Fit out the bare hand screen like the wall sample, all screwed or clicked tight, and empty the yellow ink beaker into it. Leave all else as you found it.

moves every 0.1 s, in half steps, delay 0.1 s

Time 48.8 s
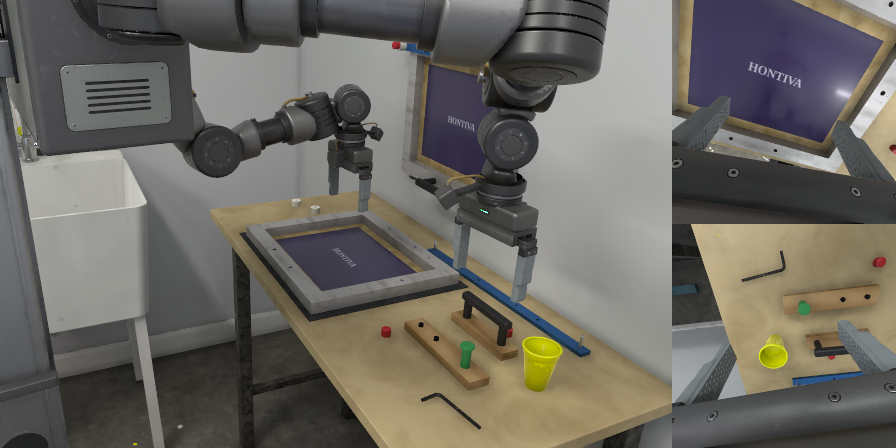C522 R557604451500600500448500585110e547509397 L508615566500600500552500415110e440579536

hold
R500506500 L500506500
R500520500e500520500 L500520500e500518500
R500536500e500536500 L500536500e500536500
R500546500e500546500 L500546500e498546500
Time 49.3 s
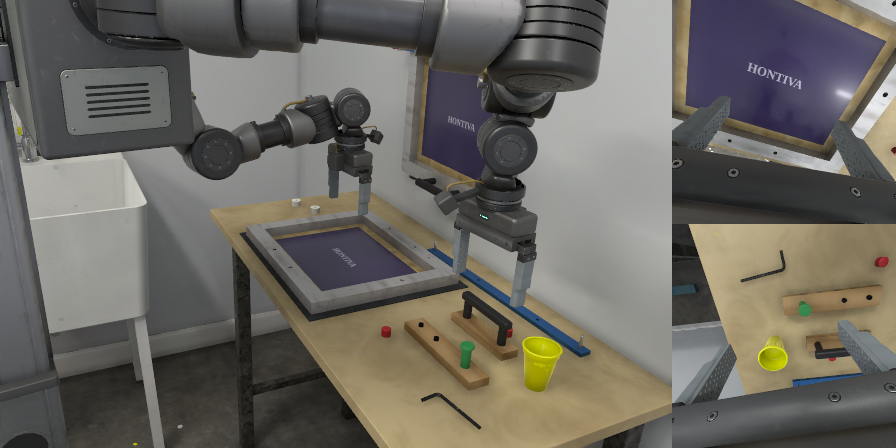C522 R557607451500600500448500585110e547510397 L508618566500600500552500415110e439580536

R500546500e500544500 L500546500e498544500
R500538500e500540500 L500540500e500542498
R498522500e500528498 L500524500e502532498
hold
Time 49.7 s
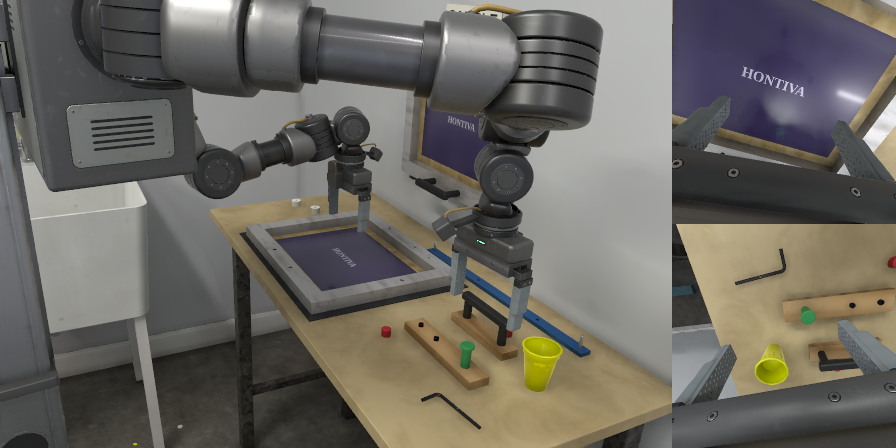C522 R557616451500600500448500585110e547520397 L508628566500600500552500415110e439590536

hold
R500500500
hold
hold
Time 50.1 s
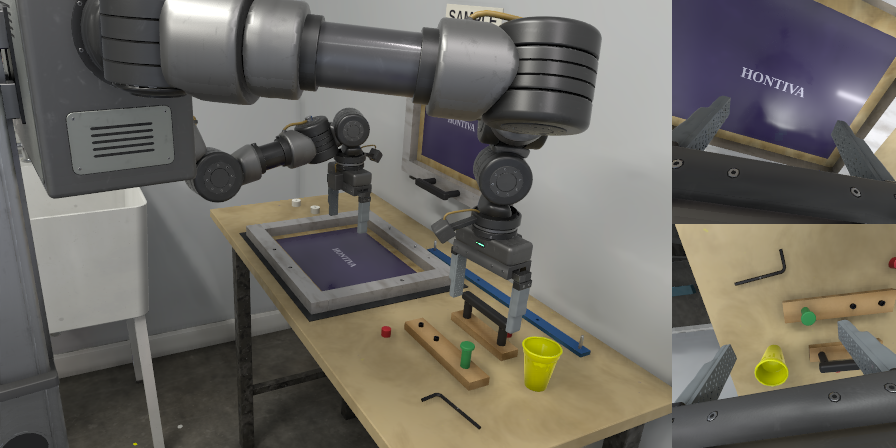C522 R557616451500600500448500585110e547521397 L508628566500600500552500415110e440591536

R481488491
R461474477 L498500500
R445460466
R436454459e494466454
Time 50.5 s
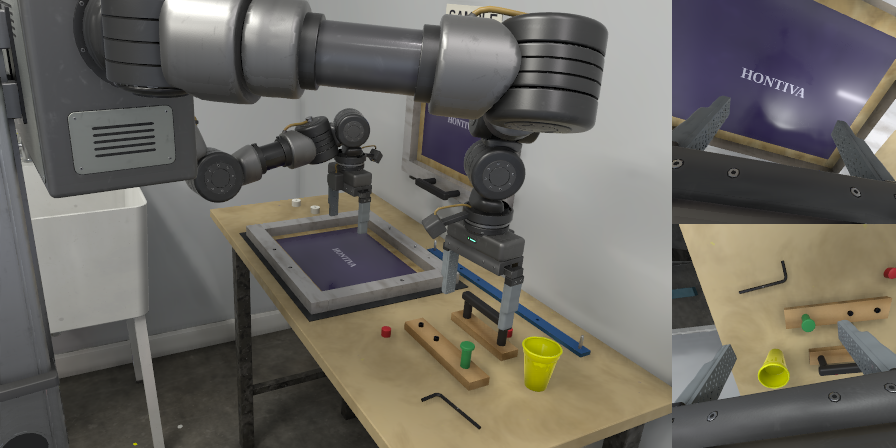C522 R552613448500600500448500585110e547520394 L508628566500600500552500415110e440591536

R434454458e491454460
R439460463e492454466
R454468472e493458481 Le500498500
R471478481e495470491
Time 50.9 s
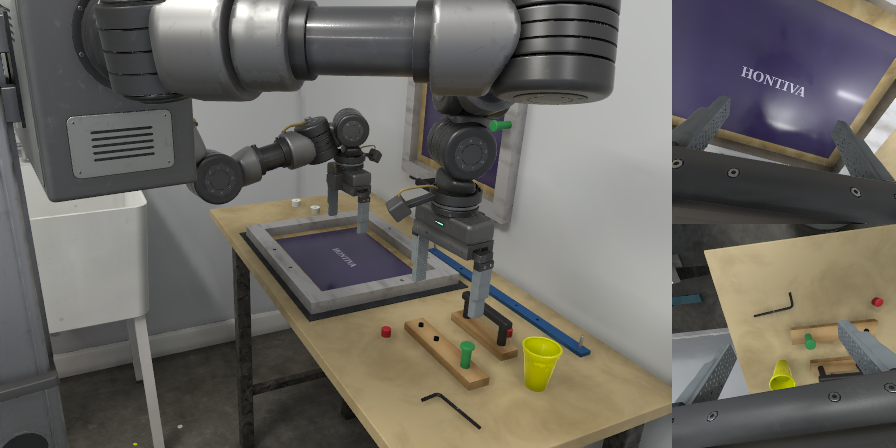C522 R538603440501600500448500585110e545512385 L508628566500600500552500415110e440592536

R485488491e498484498
Re499500496
R498502500
hold
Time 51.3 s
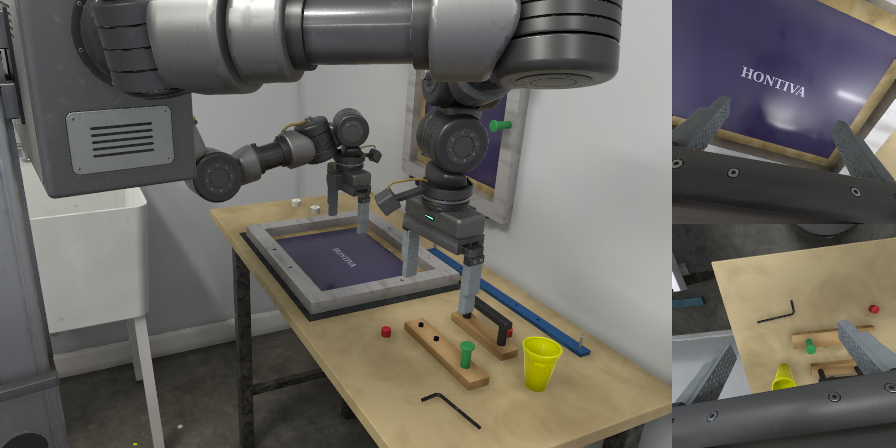C522 R536602438500600500448500585110e544508383 L507628566500600500552500415110e439591536

hold
hold
B500500502
B500500508
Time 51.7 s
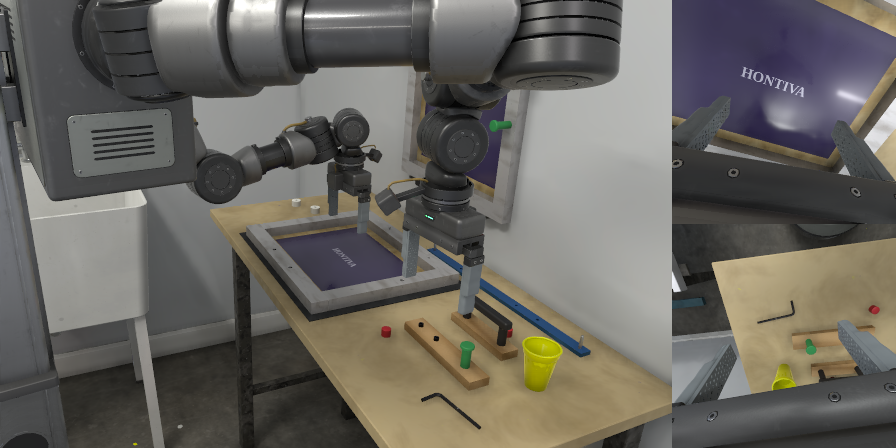C522 R536601438500600500448500585110e544508383 L508628566500600500552500415110e440592536

B500500518
B500500528
R499498504 L497500504 B500500537
B500500545
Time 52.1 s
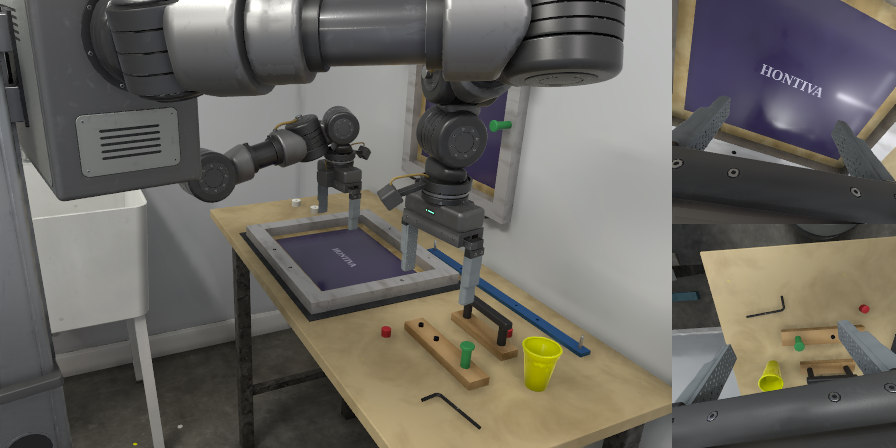C522 R537601446500600500443500582110e547508390 L501628572500600500557500418110e436592538

B500500552
R500500502 L498500502 B500500558
B500500565
B500500570
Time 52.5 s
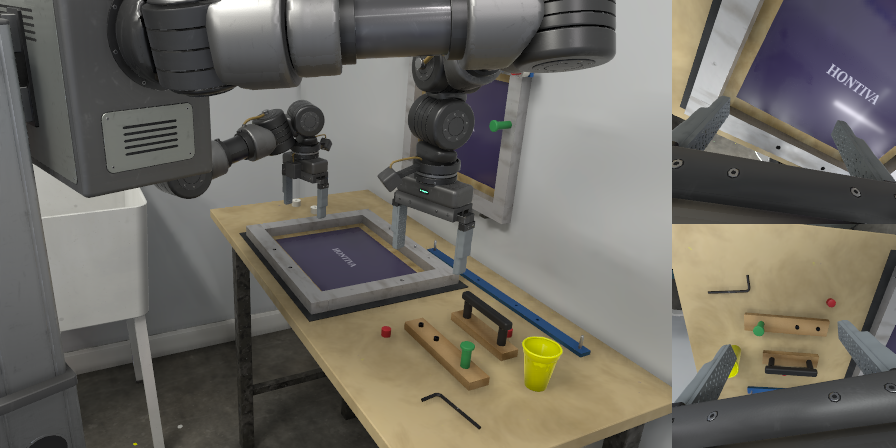C522 R536601468500600500430500571110e556508413 L479628587500600500570500429110e422592542

B500500575
R498500502 B500500578
L498500500 B500500580
B500500580
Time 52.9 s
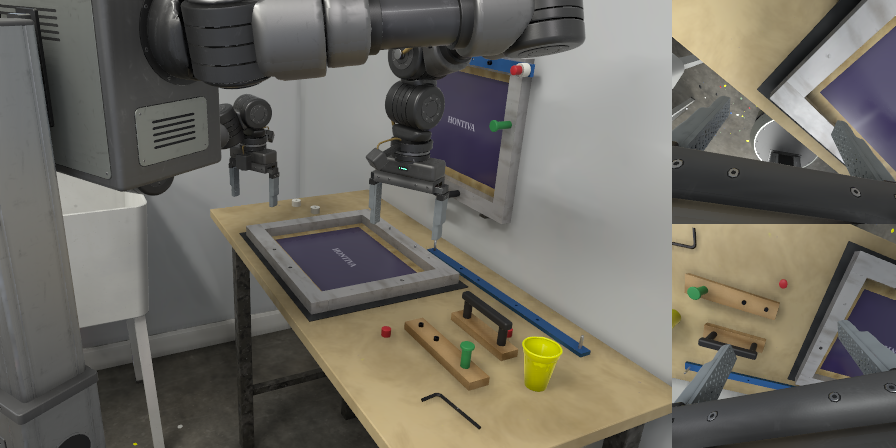C522 R530601499500600500415500553110e561508449 L447628601500600500585500447110e402592544

B500500580
B500500578
B500500575
B500500573
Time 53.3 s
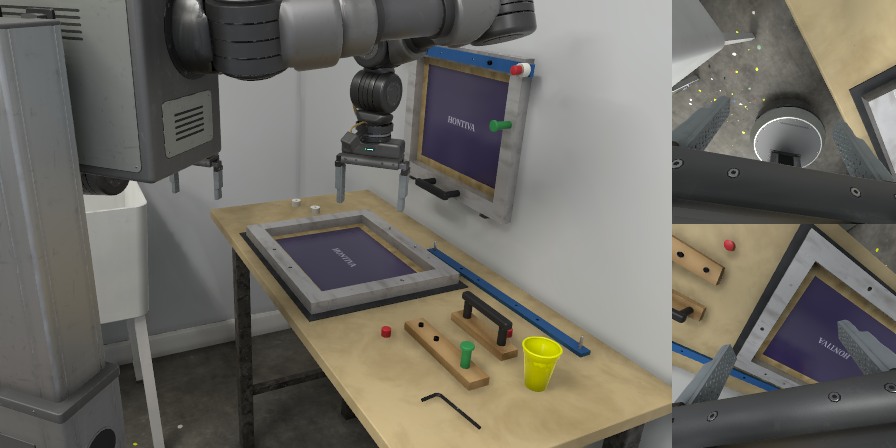C522 R515601528500600500405500531110e558508487 L410628607500600500595500469110e381592540

L500500500 B500500568
B500500564
B500500556
R500498498 B500500549
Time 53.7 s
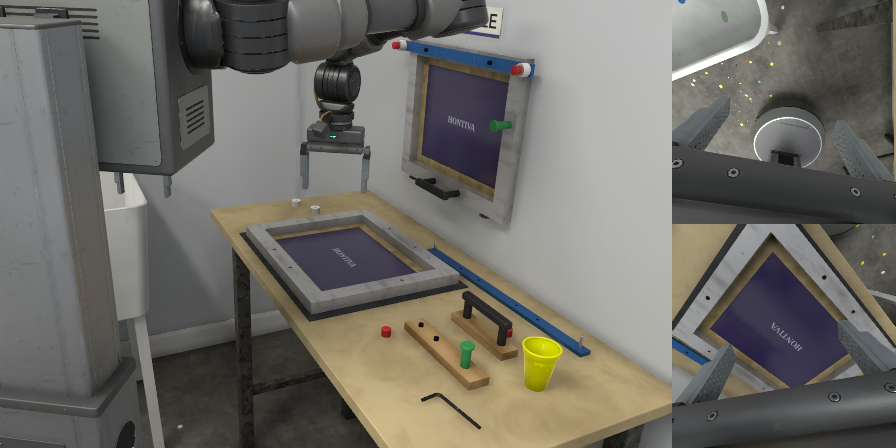C522 R498601549500600500401500511110e548508519 L379628605500600500599500489110e363592534

B500500541
R502500498 L502498498 B500500533
B500500524
R502500498 L504500501 B500500515
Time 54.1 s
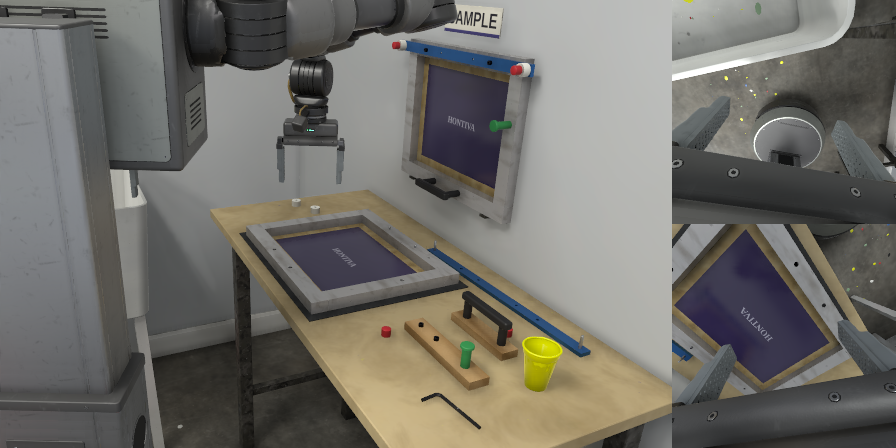C522 R486601559500600500400500499110e538508537 L362628601500600500600500501110e353592528

L504500501 B501500506
R502500498 B508500501
B520500499
B534500499
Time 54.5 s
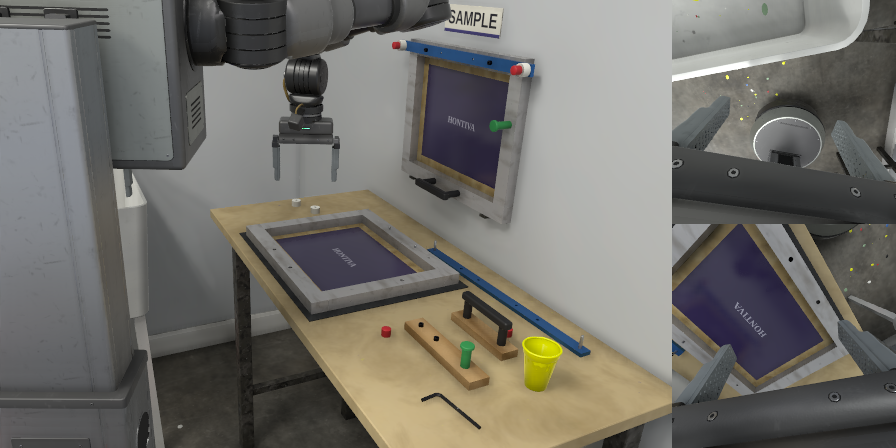C522 R485601562500600500400500497110e536508542 L360627602500600500600500503110e352592528

B546500500
B554500500
B559500500
B559500500
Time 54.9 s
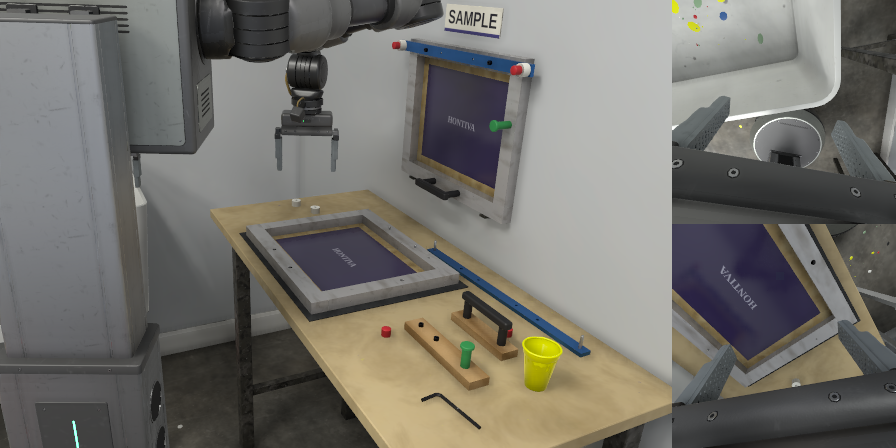C522 R484601584500600500400500497110e536508560 L359628624500600500600500502110e351592546

B555500500
B547500500
B537500500
B524500500
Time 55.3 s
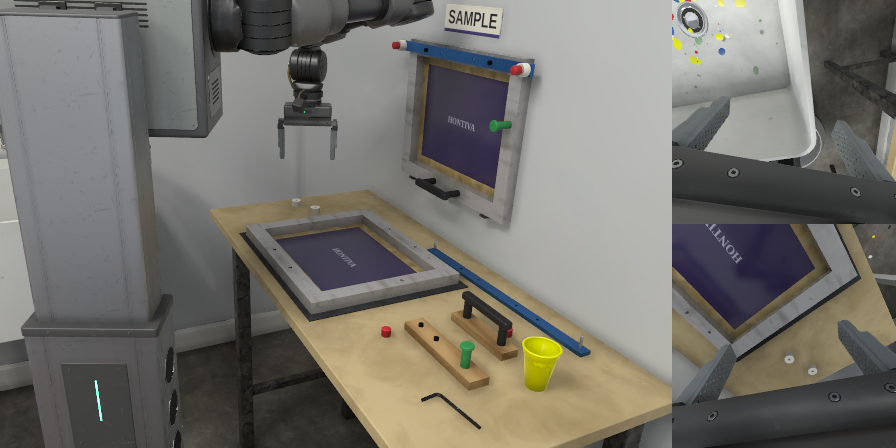C522 R483602607500600500400500497110e535508585 L358628647500600499600500502110e350592571

hold
B502500495
B502500486
B504500475
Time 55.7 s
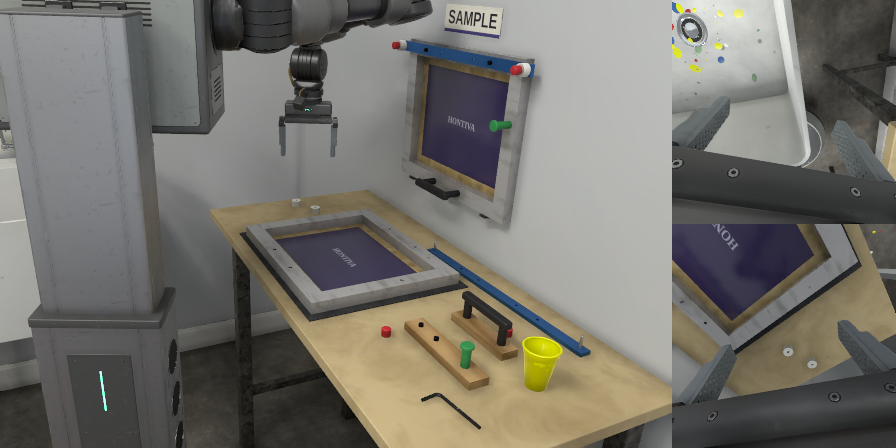C522 R484601610500600500400500498110e535508590 L360628651500600500600500502110e351592577

R503502505 L503504505 B506500466
L505504507 B509500457
B511500448
R503500496 B511499441
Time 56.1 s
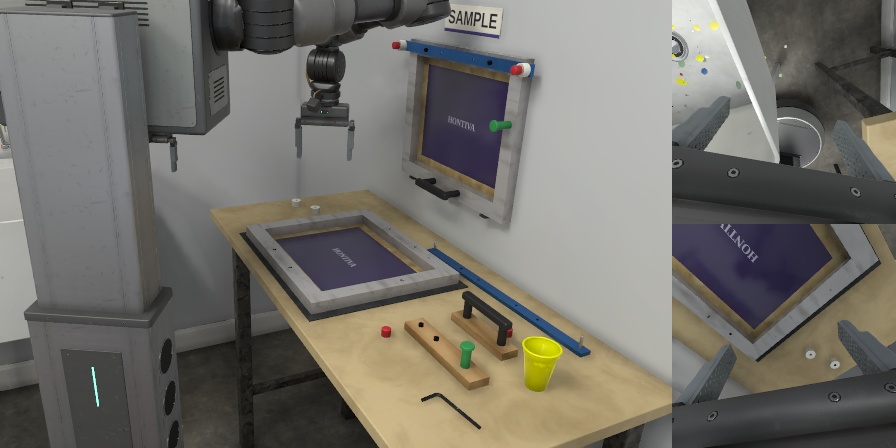C522 R496601604500600500400500510110e543508580 L377628659500600500600500490110e358592585

B512499435
B513499431
L502500500 B515499426
B515499424
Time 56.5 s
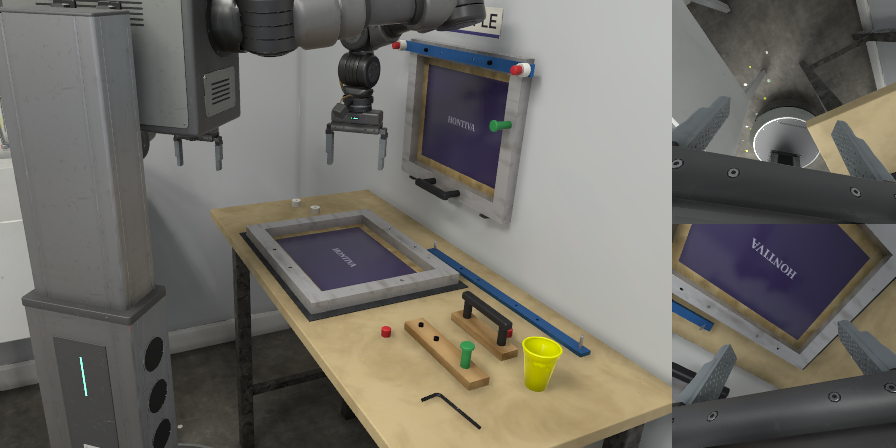C522 R514601588500600500404500530110e555508556 L409628666500600500595500470110e375592597

R500500500 B515499420
B515499420
B516499421
B515499423
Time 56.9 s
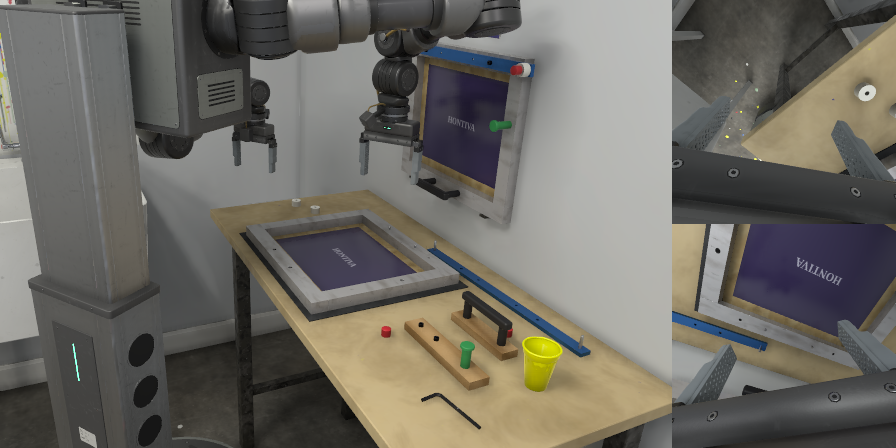C522 R532601565500600500414500552110e564508524 L448628666500600500585500448110e398592608

B514499426
B513499431
B513499437
B511499444
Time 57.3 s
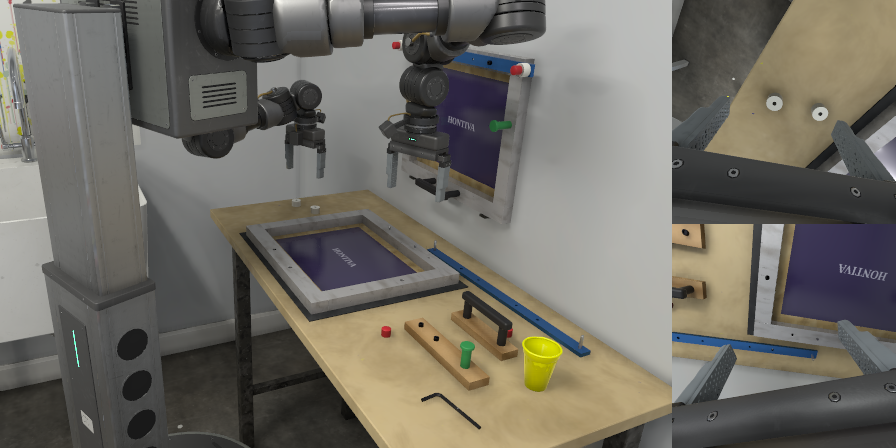C522 R542601542500600500428500569110e564508494 L483628659500600500572500431110e422592613

B509499451
B508499459
R498498502 L496498501 B506499469
B504500479
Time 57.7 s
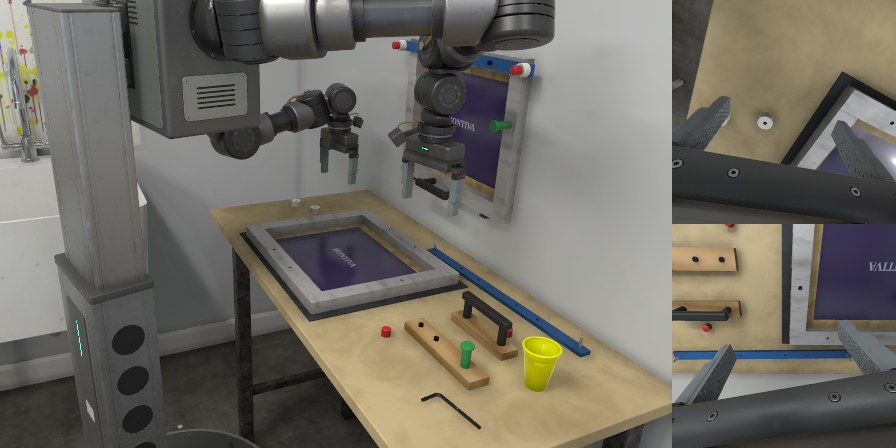C522 R546601525500600500439500579110e561508473 L505628650500600500561500421110e439592613

B502500488
R499500504 L496500501
hold
hold
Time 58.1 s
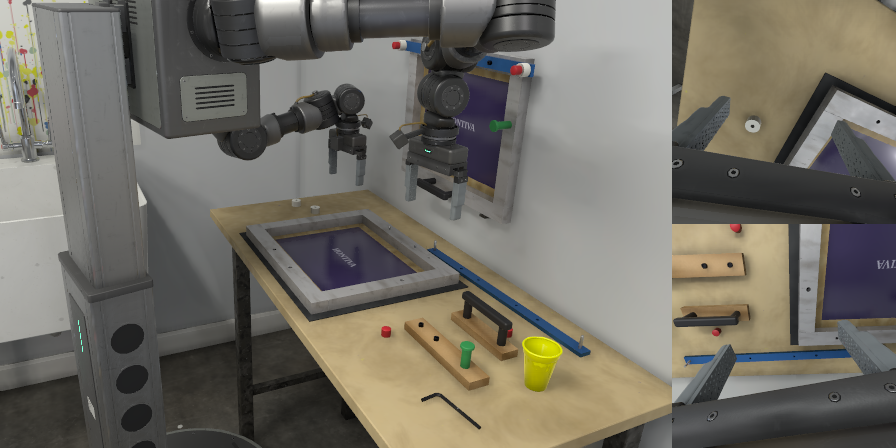C522 R547601522500600500441500581110e559508468 L508628647500600500559500419110e443592612

hold
hold
R511512486500484500460 L483500513511508486500
R521524471500466500460 L465500528521516471500
R527532458500452500460 L447500540531522461500
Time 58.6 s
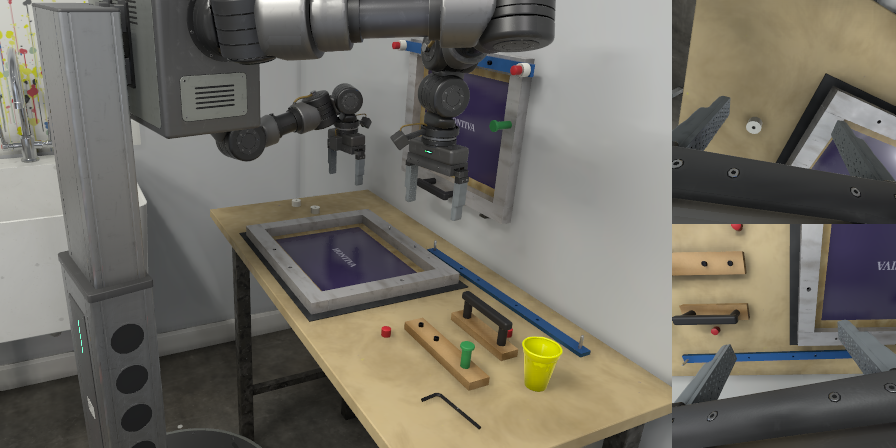C522 R548602521500600500437500578110e559509467 L507628649504600503557500418110e440594611

R533538449500442500460 L437498548538526454500
R535544447500438500460 L435496550543526451500
R538546446500436500470 L435492550547526451500
R539544448500436498500 L433488545549524454500
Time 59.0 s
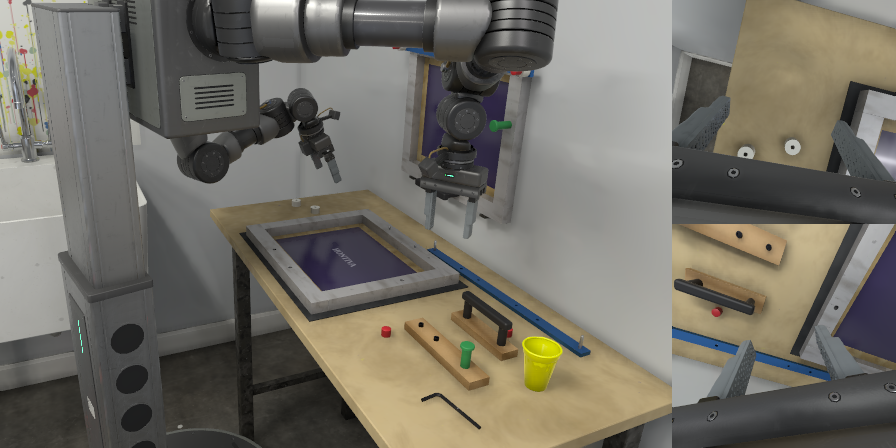C522 R555611511499600500412500547058e557514457 L495628658538589524543507410110e416606605

R539544448500436498500 L433484537546524459500
R537542448500438498500e489508470 L429480522528520480500e368494534
R537540450500440500500e488510474 L432480509509516506500e434484556
R528530464500456500500e490516478 L452488498497510516500e482480572
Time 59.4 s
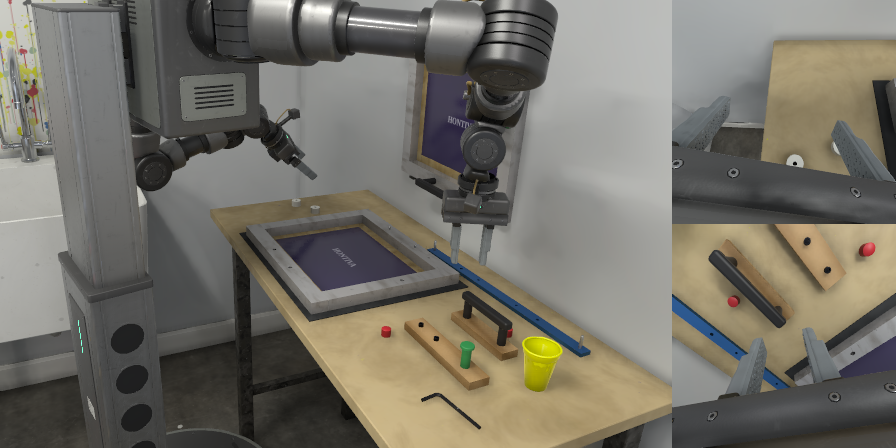C522 R563620500500600500400500502040e554518449 L480624666564566539531524408110e383609608

R518518481500476500500e493514485 L470494497493504517500e507478580
R510510490500486498500 L481496495491502517500e517472592
R506508489500486498500 L482492499493502515500e518456611
R506508489500486500500 L490488498494502513500e494422655
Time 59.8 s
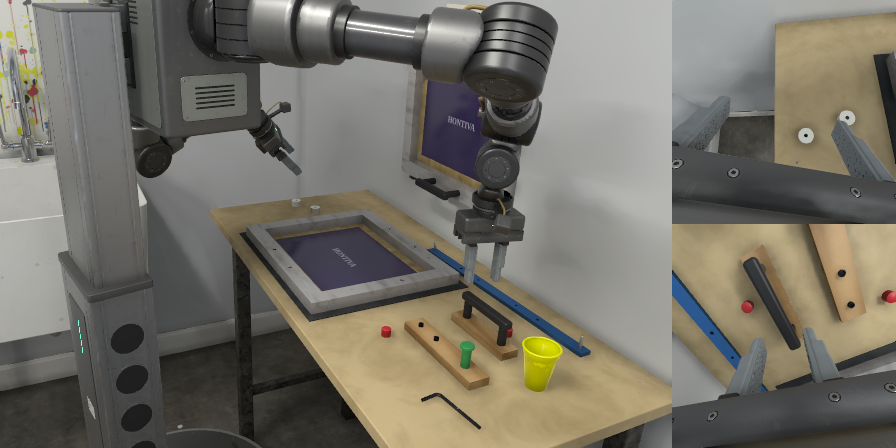C522 R567625494500600500402500479040e552520446 L472621664558574534523525406110e381605624

R508508489500486500500 L480494499493502517500e472380684
R510510490500486500500 L470500497491500519500e482366665
R508510489500488500500 L468500497489500518500e502374628
R506508489500490500500 L466494494488500520500e521368613
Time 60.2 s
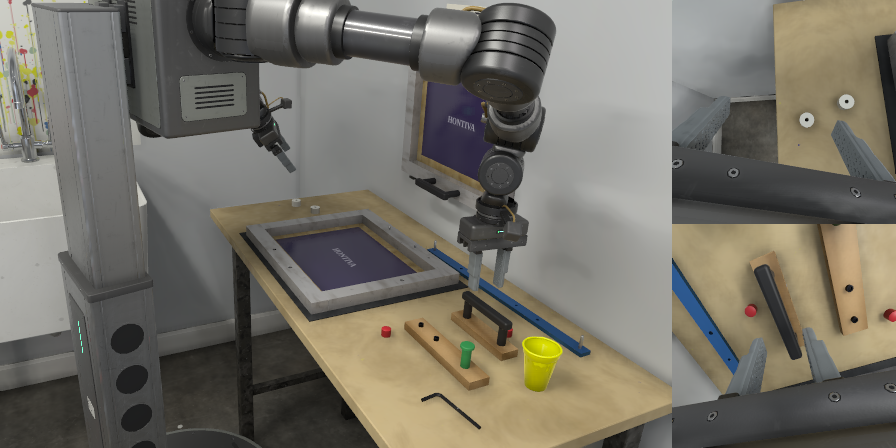C522 R569627492500600500405500468040e552521445 L469620663550581530519523405110e378584657

R506506489500490500500 L463490494488500524500e532366597
R506506491500492500500 L463488494485500526500e538378574
R505506493500492500500 L463486494485500526500e538396553
R505506495500492500500 L463484492485500526500e534408540
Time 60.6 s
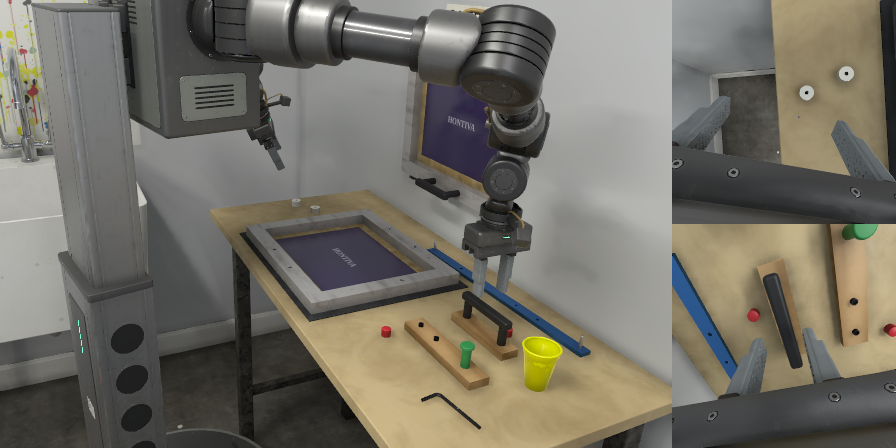C522 R570629489500600500408500461040e552522445 L461618661536591522515517403110e384558676

R503502496 L450478485480502533500e537398535
R500500498 L438472481475502540500e535392530
L442472484477500539500e529412521
L457478489483498530500e525440510
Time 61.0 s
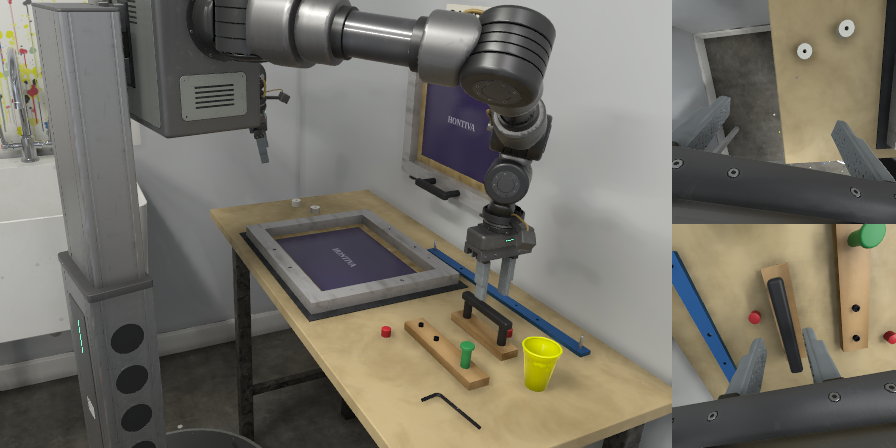C522 R571629489500600500409500458040e552522445 L451614658514599508511507401110e392537684

L477486494491498517500
L492494501497500508500
hold
hold
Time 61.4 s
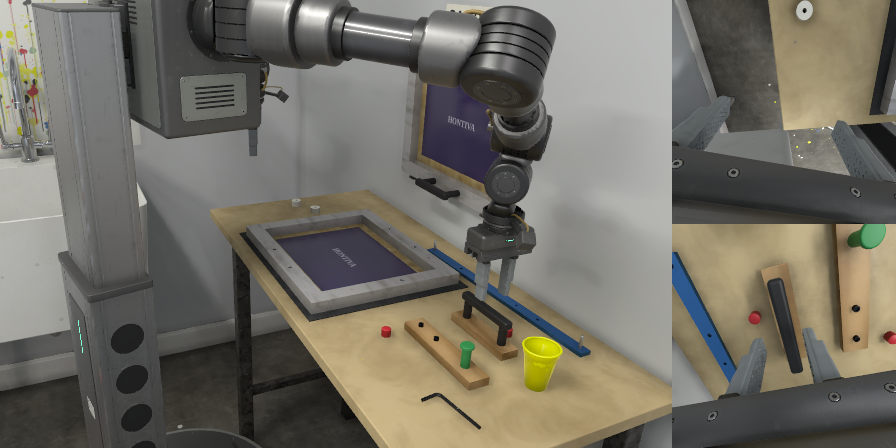C522 R571629489500600500409500458040e552522445 L444611656500600500511500401110e395529685

R495524503500498500500
R491546505
R493548503
R498536502
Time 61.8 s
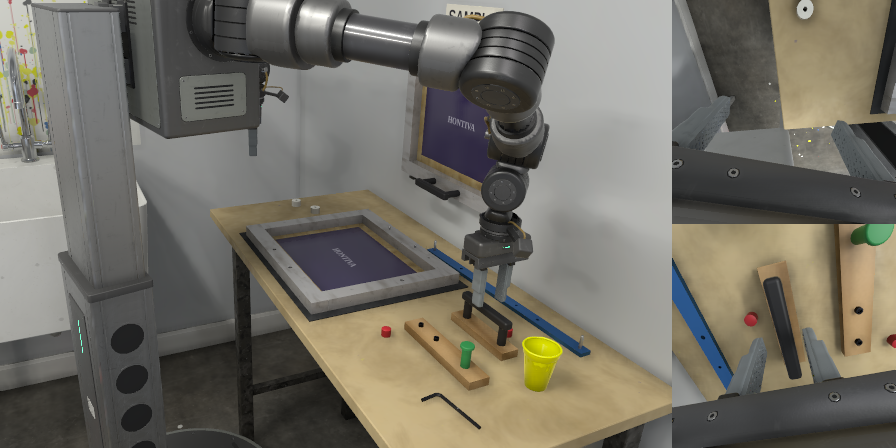C522 R570634489500600500410500457040e552524446 L444611656500600500511500401110e395529685

R498518500
R498506500
hold
R500500500500500498460
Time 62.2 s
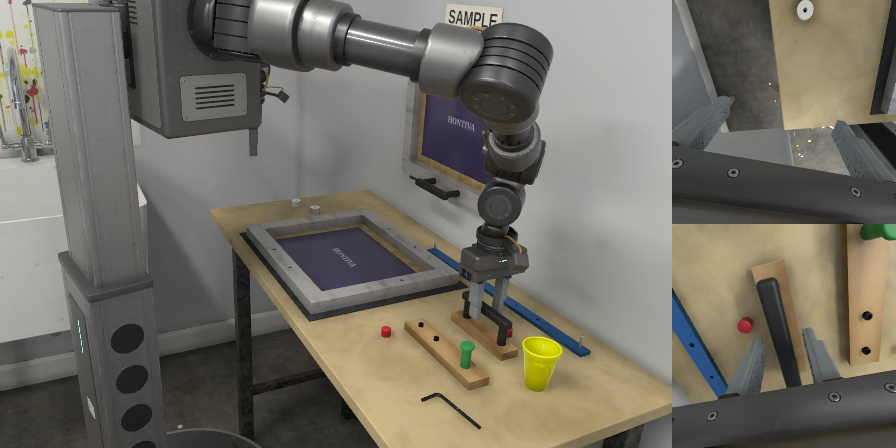C522 R570639489500600500410500457040e553527448 L445611656500600500511500401110e395529685

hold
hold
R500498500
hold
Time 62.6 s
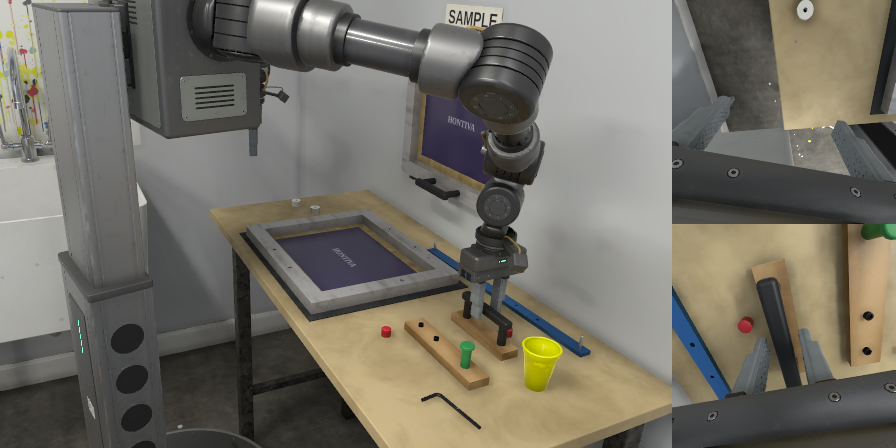C522 R570640489501600500410501457025e553527448 L445611656500600500511500401110e395529685

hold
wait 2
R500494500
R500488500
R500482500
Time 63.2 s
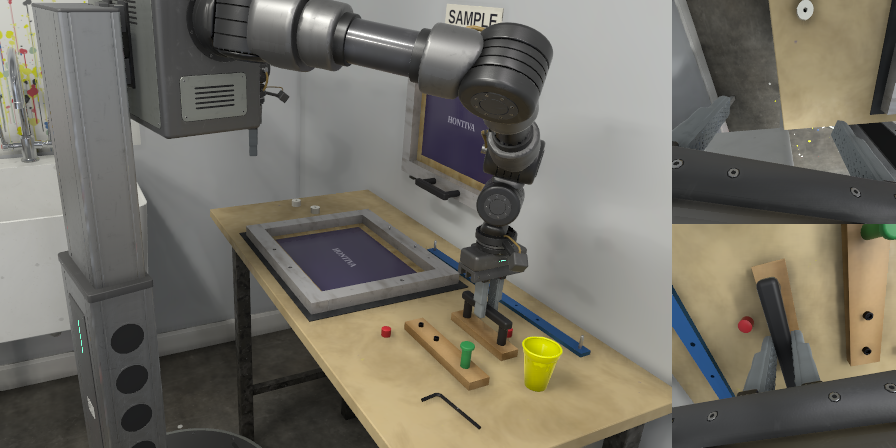C522 R570639489501600500410501457017e553527448 L445611656500600500511500401110e395529685

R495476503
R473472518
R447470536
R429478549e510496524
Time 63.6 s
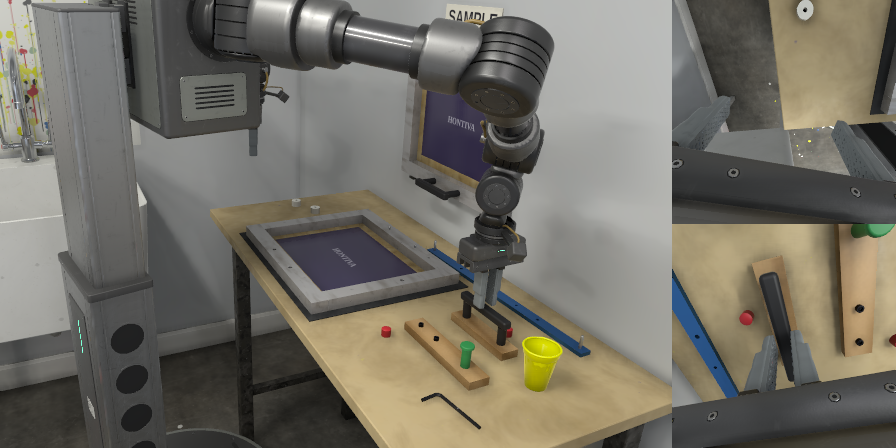C522 R568634491501600500409501458007e552525446 L445611656500600500511500401110e395529685

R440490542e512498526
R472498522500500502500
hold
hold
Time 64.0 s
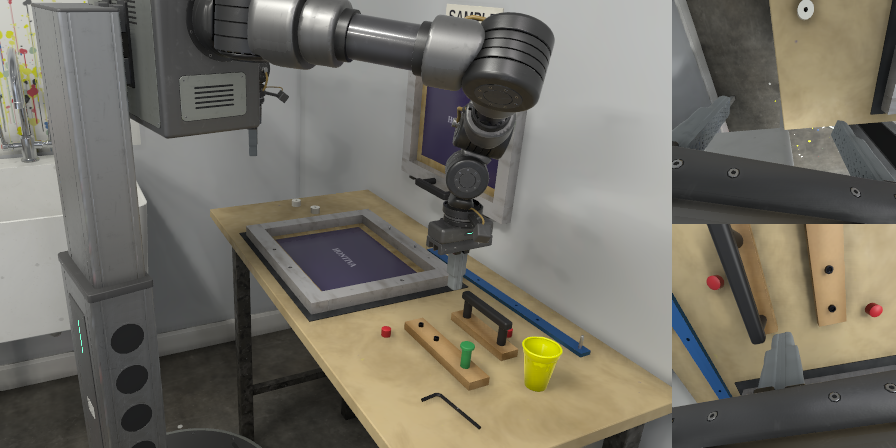C522 R556631499501600500410501457000e554524450 L444611656500600500511500401110e395529685

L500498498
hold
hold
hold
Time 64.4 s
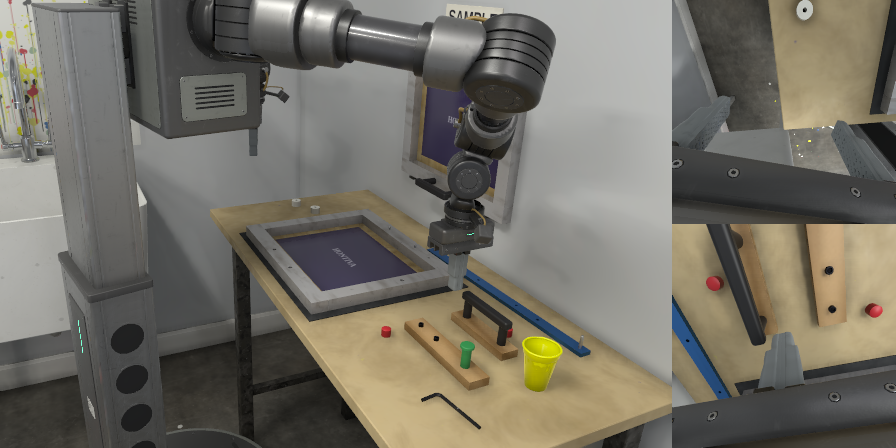C522 R557631499500600500410500457000e554524450 L445611656500600500511500401110e395529685

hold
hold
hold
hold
